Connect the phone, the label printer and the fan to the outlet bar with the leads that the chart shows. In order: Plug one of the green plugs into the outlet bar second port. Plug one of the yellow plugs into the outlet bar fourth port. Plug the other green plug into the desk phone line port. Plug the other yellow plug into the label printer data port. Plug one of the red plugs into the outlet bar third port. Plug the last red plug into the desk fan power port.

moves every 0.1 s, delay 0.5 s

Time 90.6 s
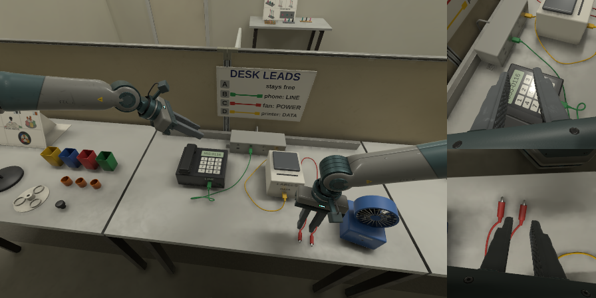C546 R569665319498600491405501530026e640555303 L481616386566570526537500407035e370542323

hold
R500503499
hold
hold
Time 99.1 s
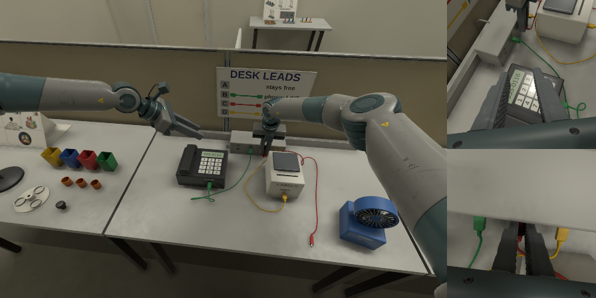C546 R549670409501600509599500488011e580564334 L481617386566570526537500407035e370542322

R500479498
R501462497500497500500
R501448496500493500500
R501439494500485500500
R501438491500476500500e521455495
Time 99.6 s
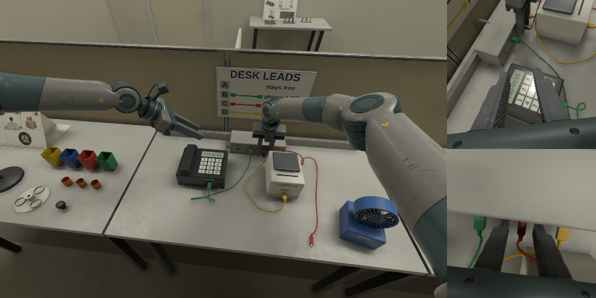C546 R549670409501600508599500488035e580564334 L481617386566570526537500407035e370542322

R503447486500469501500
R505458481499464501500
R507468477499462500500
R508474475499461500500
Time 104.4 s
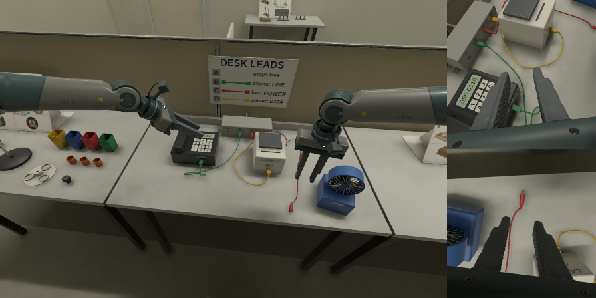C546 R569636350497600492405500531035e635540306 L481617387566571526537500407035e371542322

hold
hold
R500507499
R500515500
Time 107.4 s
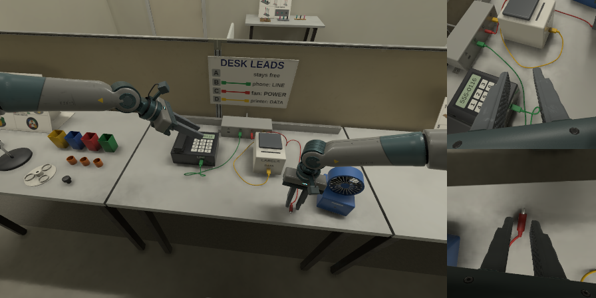C546 R568675345497600491405500530026e630564311 L481617386566570526537500407035e370542322

hold
hold
hold
hold
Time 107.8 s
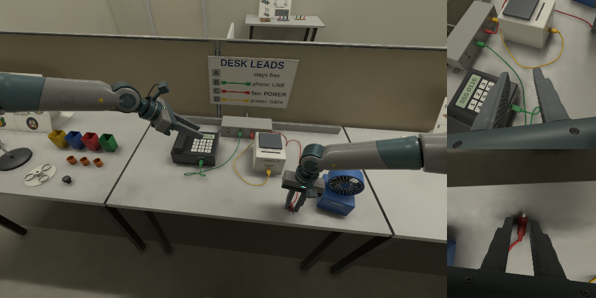C546 R568678345497600491405500530026e630566311 L481617386566570526537500407035e370542322

hold
R500490500500504501500e502491500 L510501497500502499497
R500479499500508501500 L521501495500504499492
R501467497499517501500 L538501491501506498500
R503462494497525502500 L551501488501509497493
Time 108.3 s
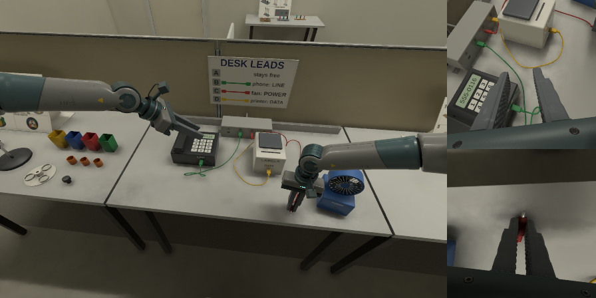C546 R568678345498600491405501530011e629566312 L481617386566570526537500407035e370542322

R505465492497532502500 L562502486501510496500
R506472489496536503500 L567502485501511496495e541510530
R507479487497538503500 L569502485501512496500e545510530
R507483487497539504500 L569502484501512496496
R508486486497540504500 L570502484501512496500
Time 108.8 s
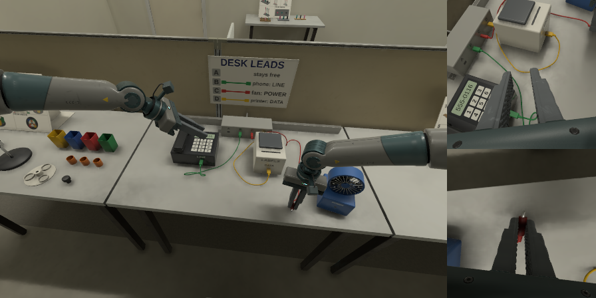C546 R568672344497600491407500537011e631561311 L486617385568570524533499406027e373543325

R508486487498540504500e522496474 L570502483501512495500
R508486487498539504500e522495473 L570501484501512495500
R508486488499539504500e522493472 L569502483501512495496
R508486488499539504500e522496470 L569503483501512495500
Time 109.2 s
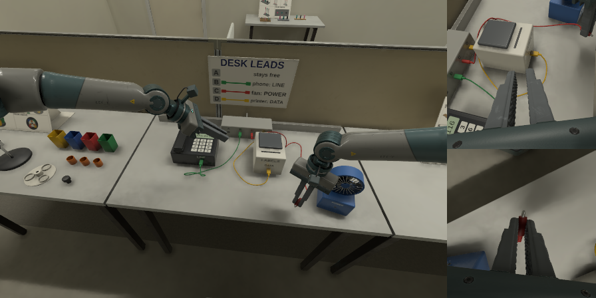C546 R569662342490599491428499569011e638557305 L506618381573567516522499402015e385546334

R508486489499539504500 L569502483500512495495
R510488489500539505500 L569501484500512495500
R511490490500539505500 L568501483500512496500
R513493491501539504500 L568502483500512496500
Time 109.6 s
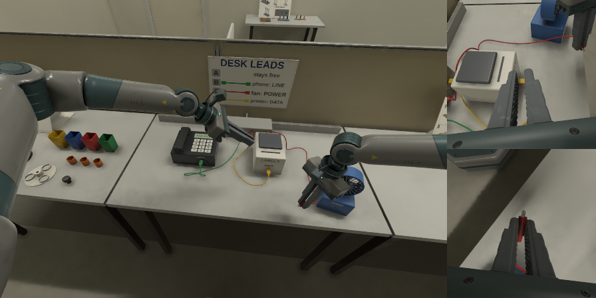C546 R572658338483598494465499594011e645556296 L529618376577563506508499400011e401551343

R514496492501539504500e516503469 L568502483500512495500e564527502
R516499494502540504500e515504469 L568502484500512495500e569525499
R518501495502540504500 L568502484500511495500e571525495
R520503495503540503500 L568502483500511495500
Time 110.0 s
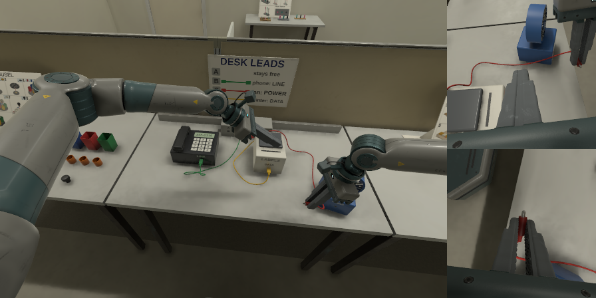C546 R575652334477597503508499600011e652553286 L551617371580559495494499400000e419560348

R521503495503539503500 L566503483499511496500
R521504495503539502500 L557509484499509496500
R522503495504540502500 L547516485499507497500
R522503495504540502500 L534521487500505498500
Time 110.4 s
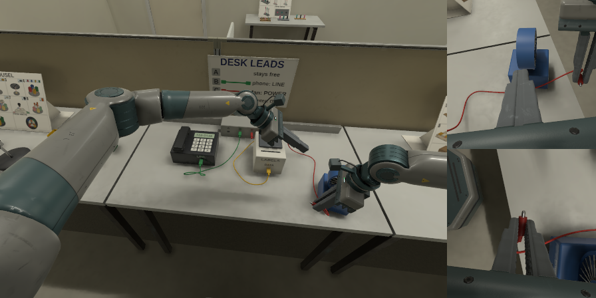C546 R579651332476596514549499587011e658555275 L573619366581556483480499402000e439569349

R522504494504540501500e504508487 L524520490
R523505494504540501500 L514515494
R522506495504539501500
R520511497504539500500
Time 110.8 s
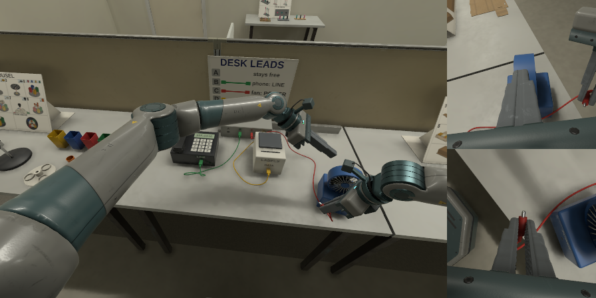C546 R586652331482595526582500557011e662558266 L595620361581552472468499405000e463577345

R517517499504537500500
R511521501504531499500 L499500499
R507521502503523499500e491516519
R503515502502514499500
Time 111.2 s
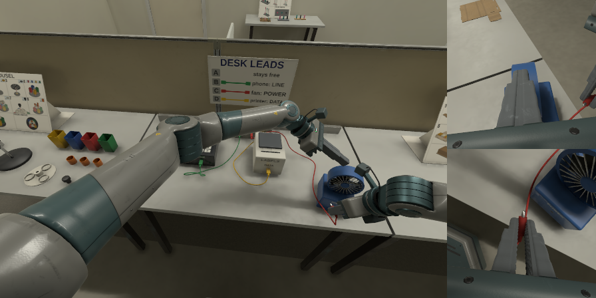C546 R594654329496593536599500511011e663562260 L605627358580550468463500407000e476583340

hold
R500503500
R499502499500501500500
hold
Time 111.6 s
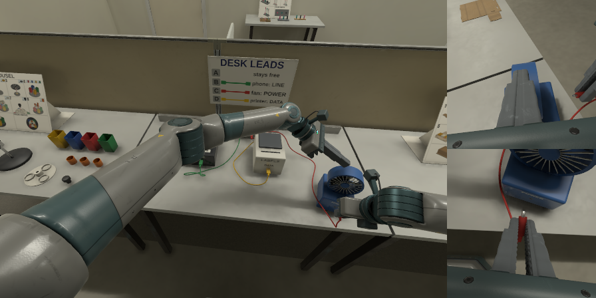C546 R600658329509592538597501476011e662567263 L605627358580550468463500407000e476583340

hold
R499500499
hold
R499499499 L498500499
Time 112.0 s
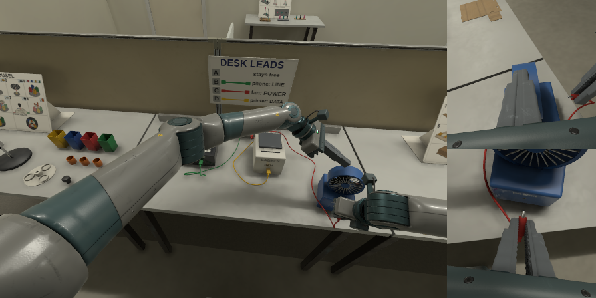C546 R601661329514591539593500464011e660569266 L605627358580550468463500407000e476583340

R498499499
hold
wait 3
R500503500497500501504 L498505499500500499500
R500506501494500502500 L498510499
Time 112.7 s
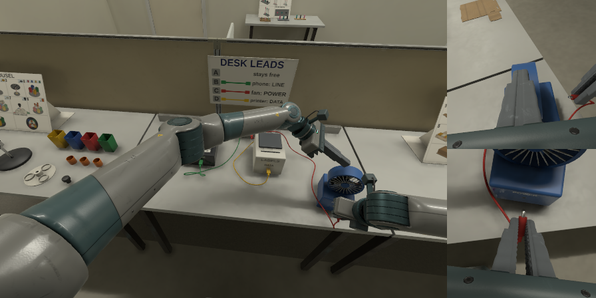C546 R600661329514591538593500464011e660569266 L605627358580550468464500407000e476583340

R500510503489500504500 L498514499500501499500
R501513504485501505500 L499514499
R501515504482501507500 L499512499
R500515505482501507500 L499511499
R500512506485500506500 L498508499
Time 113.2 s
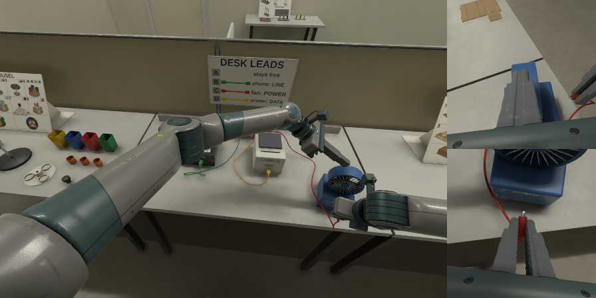C546 R600662329514592538593500464011e660569267 L605627358580550468463500407000e476583340

R501509507488500505500
R502506508
R503503509
R503501509
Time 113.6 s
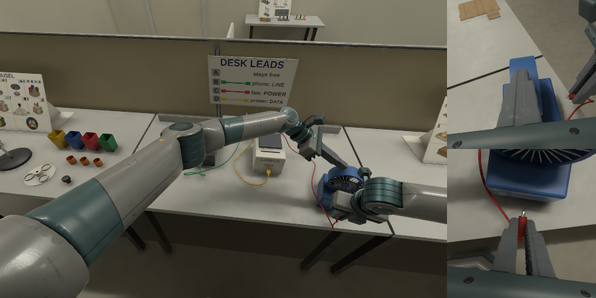C546 R601665330510597524593500463011e659568270 L605631358581550468463500407000e477586339

R503501509
R503501510e497497507
R504501511
R504500513
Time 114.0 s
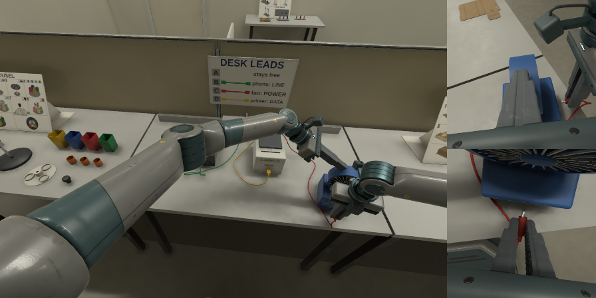C546 R602669333504600509593500463011e657568275 L605632358581549468463500407000e477587339

R505500514
hold
hold
hold
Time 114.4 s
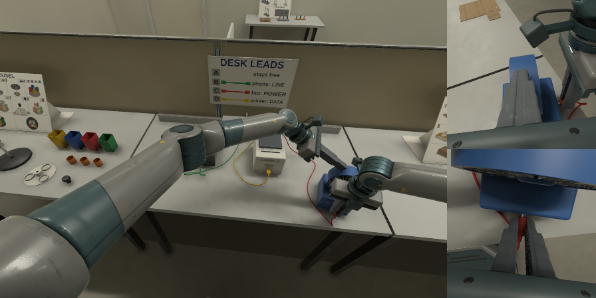C546 R603669336503600508593500463011e656567277 L605632358581549468463500407000e477587339

hold
hold
R500500503502500499490
R499500500
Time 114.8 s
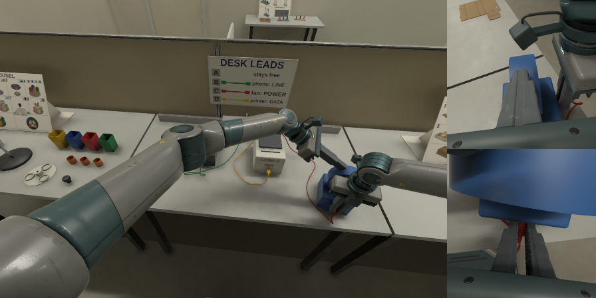C546 R604669338502600506593500463011e656567279 L605632359581549468463501407000e477587339

R498500497
R498500496
hold
hold
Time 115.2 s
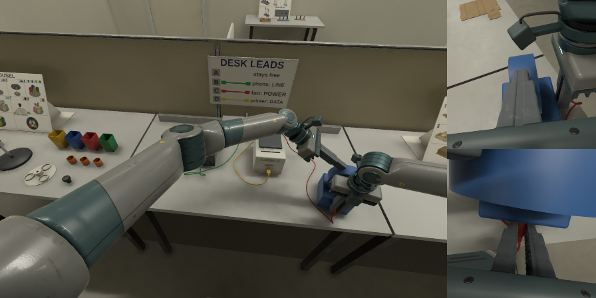C546 R604669339503600507593500463011e656567279 L605632359581549468463501407000e477587339

R497499496
hold
hold
R498500498499500501524
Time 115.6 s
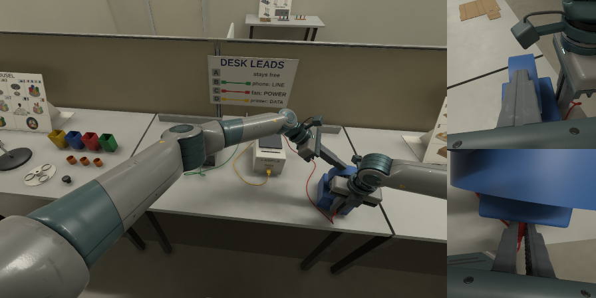C546 R604669338504600508593500463011e656567278 L605632358581549468463500407000e477587339

R499499499
R499492497
R498483493501499500500 L500503497
R496469487502498499500 L500495497500500501500
R496457483503497499500 L498484498500499501510
R503447486506494498500e514476474 L490469500500496502507
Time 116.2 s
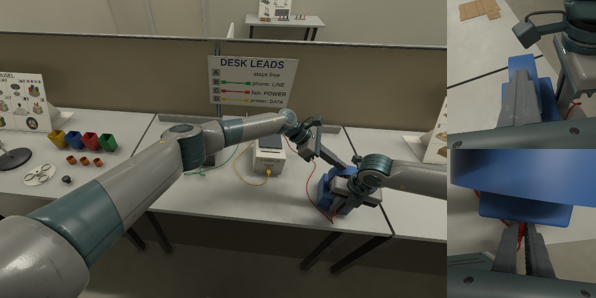C546 R603669338503600508593500463023e656567277 L605632358581549468463500407000e477587339

R513442491509492497500e516473466 L477459504501493502500
R524442499511489496500 L460463506501490503500
R532444505513487496500 L445472508501488504508
R537445509514486497500 L435481509501486504500e424457519
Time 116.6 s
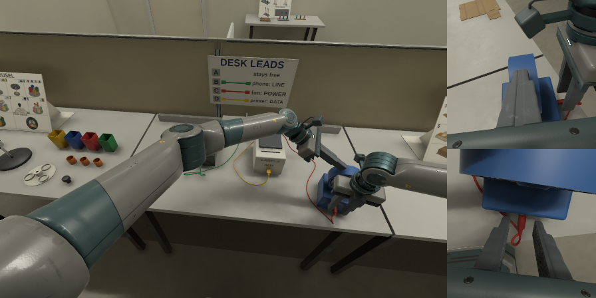C546 R603665336503600509593500464035e657565275 L605632358581549468463500407000e476587339

R539446511515486497500 L431485510500486504517e426451514
R539445512515486498500 L429487509500485504500e428449508
R538446512515486498500 L428489510500485504504e434445503
R537446512515486498500e505496464 L427491510500485504500e440442498
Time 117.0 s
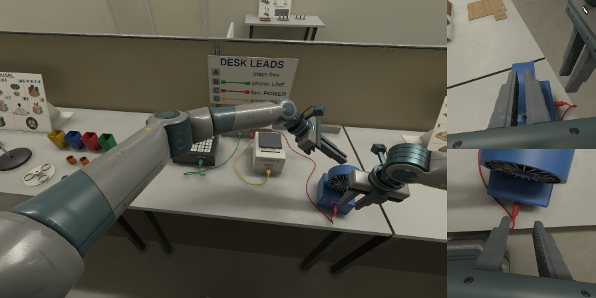C546 R606646333505598518596501471035e662557265 L599621359582551474469500405008e466578345

R535450510514487499500e503498453 L427493510499485505503e446438493
R529458508513490499500 L427494510499485505500e454435489
R522469505510492500500 L429495510499486505503e464429485
R513480503 L437496508499487504500e480427483
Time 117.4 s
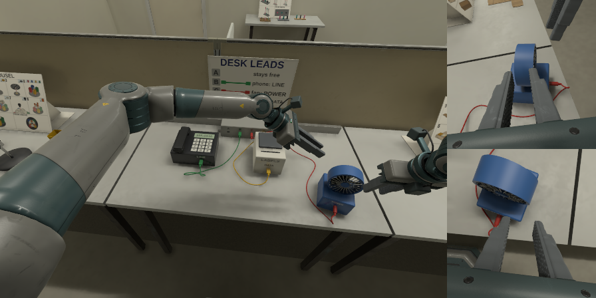C546 R619629336504594534599501487035e667553247 L578616363582556488485500401023e442563350

L445497506499489504500e501420481
L451498505499490504500e516421479
R500500500501500500500 L450496507499490504500e514432478
L446495509499488504500e498450479
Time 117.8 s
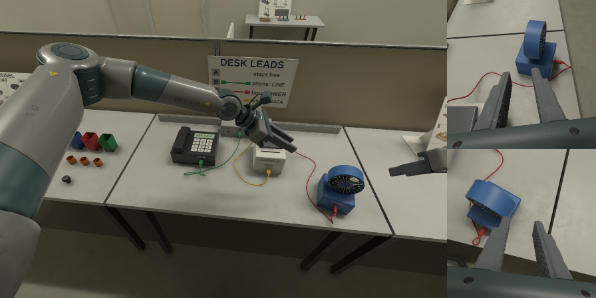C546 R630613340499588548600500502035e668551231 L555613367580559502503500400030e423543349

R499500499 L445495509499488504500e479470481
L452496507499490504500e470486485
L461497505500492503500e469496489
L467497504500493503500e470499490
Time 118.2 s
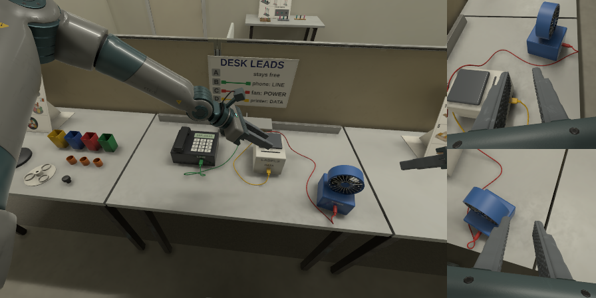C546 R634608341497585552600500506035e668551227 L535612370577563513517499401033e422511341

L470497504500494502500e471499490
L470498503499494502500e473501490
L471498503499494502500e474501490
L471498503499494502500e474501490
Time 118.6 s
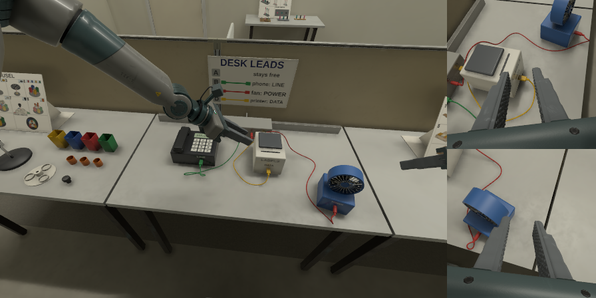C546 R634608341497585553600500506035e668551227 L520610373573565521528499404033e417504337

L472497502499494502500e475501489
L472497503499494502500e475501489
L472497503499494502500e475502488
L471497503499494502500e475502487
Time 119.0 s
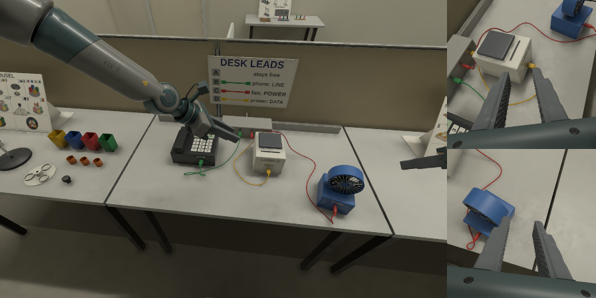C546 R634608341497585553600500506035e668551227 L510609374569567526535500407033e407504333

L474498502e479502489
L482499501500497501500e487501493
L491500500e494500497
Le499500499
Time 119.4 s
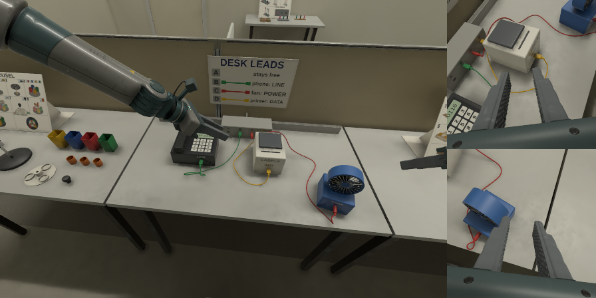C546 R634608341497585553600500506035e668551227 L501608376566569530542500409033e399505330

hold
hold
hold
hold
